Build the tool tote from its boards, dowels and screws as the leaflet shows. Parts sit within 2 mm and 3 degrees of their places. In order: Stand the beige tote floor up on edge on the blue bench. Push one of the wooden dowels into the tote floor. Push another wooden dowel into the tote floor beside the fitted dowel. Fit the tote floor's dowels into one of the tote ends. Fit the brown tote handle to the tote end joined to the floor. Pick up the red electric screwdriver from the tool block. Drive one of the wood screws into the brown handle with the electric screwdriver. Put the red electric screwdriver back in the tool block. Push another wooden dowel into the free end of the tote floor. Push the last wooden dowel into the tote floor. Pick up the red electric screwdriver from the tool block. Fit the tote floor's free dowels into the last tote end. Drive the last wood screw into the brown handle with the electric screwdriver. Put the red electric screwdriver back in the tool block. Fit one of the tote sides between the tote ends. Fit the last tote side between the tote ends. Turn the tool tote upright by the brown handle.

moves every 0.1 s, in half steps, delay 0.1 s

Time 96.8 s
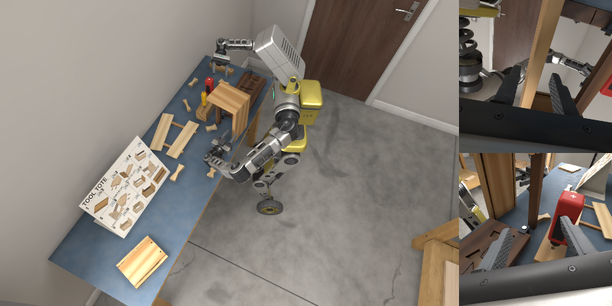C558 R493813589501533406405471489070e564797633 L514838496555496583417501555042e521793410

R460464487540494478500
R457466473542502475500
R461468465544510474500 L500500500
R463472464544514474500
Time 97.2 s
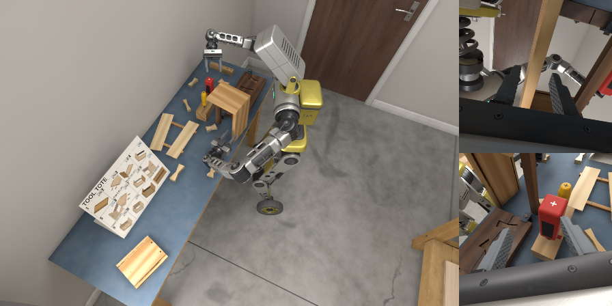C558 R484806584510560421402495483070e548791628 L514838496555496583417501555042e521794410

R471478467545516476500
R476484470546520481500
R483490473547522488500
R490496478547524492500e476460490
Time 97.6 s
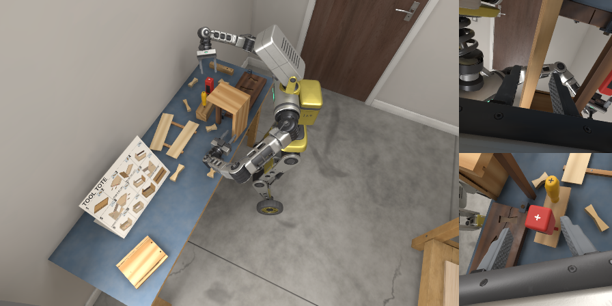C558 R479802577511583445401513499070e537784623 L514838496555496583417501555042e521794410

R498504484547526497500e486460496
R504508486548528499500e492460499
R506510487547528503500e489462495
R507510490546528505500e485468489
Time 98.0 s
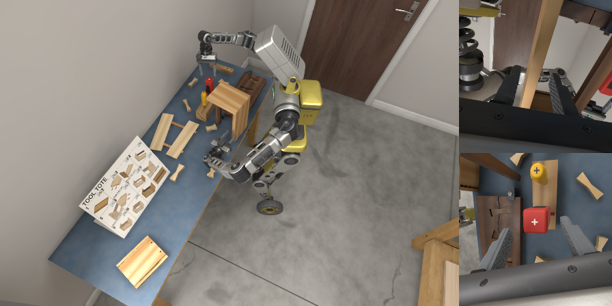C558 R479804574504597477403509524070e534775622 L514838496555496583417501555042e521794410

R508516492540524504500e483470488
R505522493530518502500e490472489
R503516497517510501500
hold
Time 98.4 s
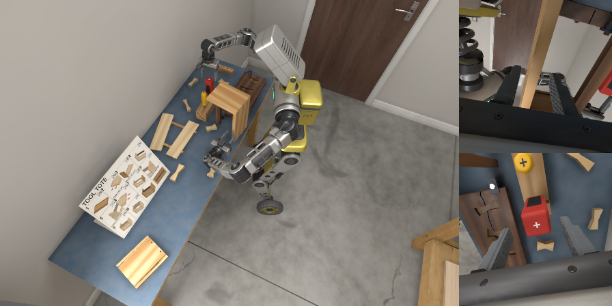C558 R480807572500600500408500538070e532770620 L514838496555496583417501555042e521794410

hold
hold
R497528501496500498500
R496556500
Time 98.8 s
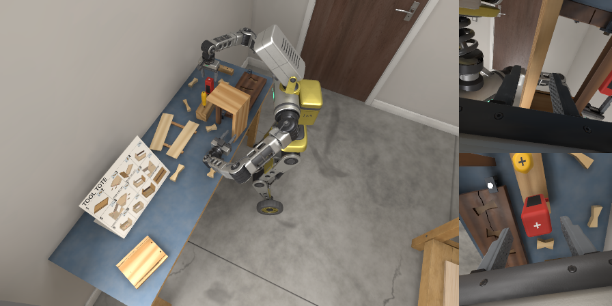C558 R480810572500600499408500538070e532771620 L514838496555496583417501555042e521794410

R497566501498500499500
R500564500
R500564500
R500560500
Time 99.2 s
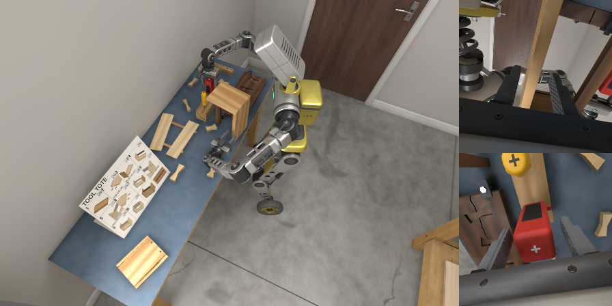C558 R480824573501600499408501538070e533777621 L514838496555496583417501555042e521794410

R500538500
hold
hold
R500498500500500500460
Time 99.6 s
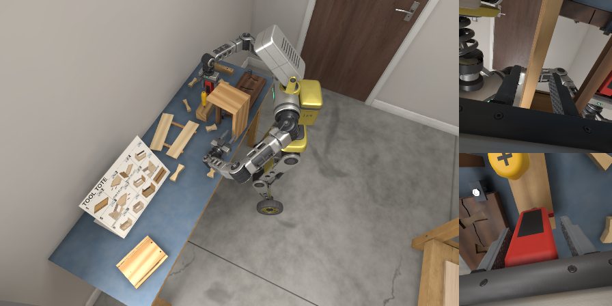C558 R480829573501600499408501538070e533779621 L514838496555496583417501555042e521794410

R500500500500500500460
R500500500500500500460
R500500500498500499490
R500500500498500499490
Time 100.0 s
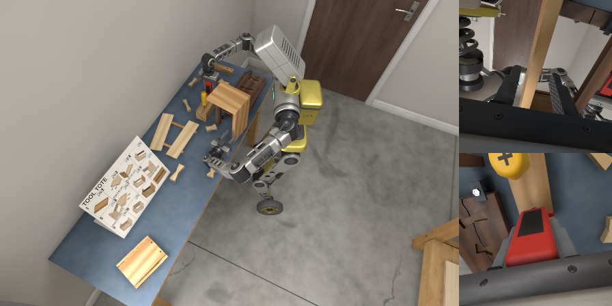C558 R480829573501600498408501538042e533779621 L514838496555496583417501555042e521794410

R500500500500500500490
hold
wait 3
R500474500 L471488522498500499504
R500446500 L440476546497500501507
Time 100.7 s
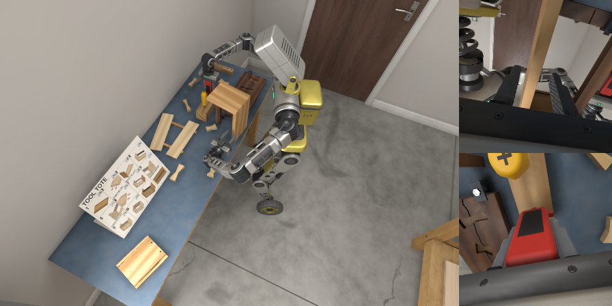C558 R480829573501600498408501538042e533779621 L513838497555496583417502555042e520794412

R500432500 L430470555498500504500
R499432502 L431472553498500504504
R502438510 L431472553
R507450525 L430472555499500502503
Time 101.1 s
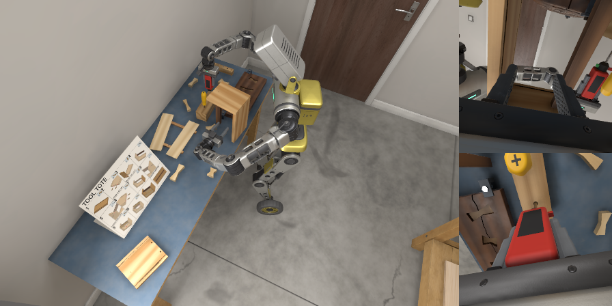C558 R480815573501600498408501538042e533773621 L498831508556499583417501556053e512793425

R514470552 L430472555497498501500
R520484579 L436472551497498503500
R524494594 L462482531
R527498597
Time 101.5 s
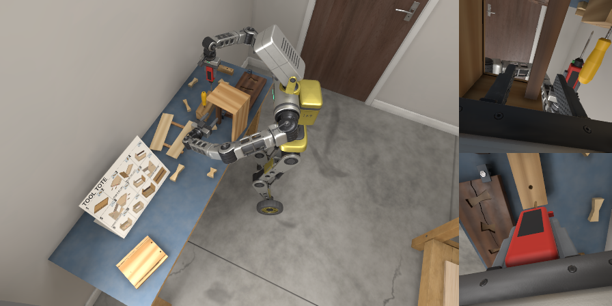C558 R483809586501600498408501538042e542772628 L483825520555501583417500555056e507792439

R527498597
R526496599502500501500
R526498599
R526498599 L500500500
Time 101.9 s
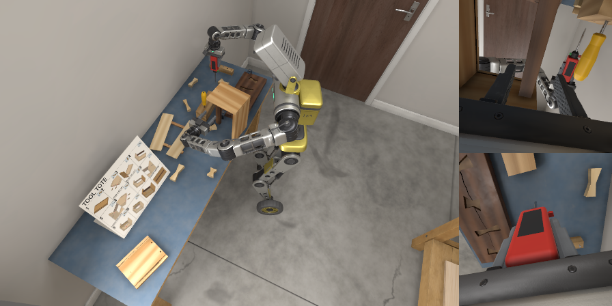C558 R489809608500600499408501538042e555772635 L483825520555501583417501555056e507792439

R526498599
R526498599
R526500599
R526500599502500501500
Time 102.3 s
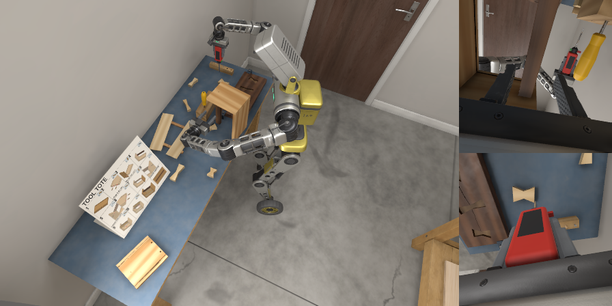C558 R495809630500600498408501538042e565772638 L483825520555501584416501555056e507792439

R525504596
R523510587
R515522559
R509532530
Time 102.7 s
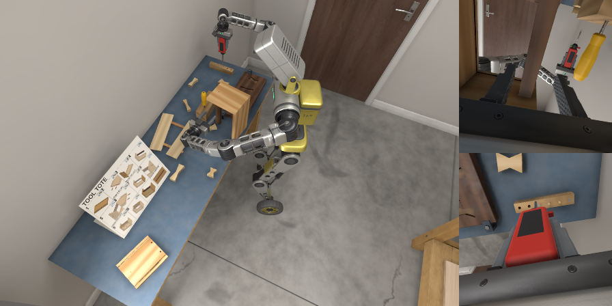C558 R500811651500600499408500538042e570772639 L483825520555501584416500555056e507792439

R503522508503500499500
R500506500
hold
hold
